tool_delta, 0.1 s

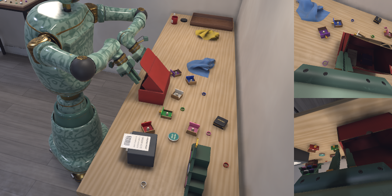R -18 719 1002, 62 77 -15, 26 -2 97, 18. L 55 740 1185, 71 68 -17, -21 -2 -98, 2. Base. Camera 854, 3 64 77, 100 -4 0

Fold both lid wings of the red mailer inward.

R501466484492504505505 L500500500500500500498 B500500500
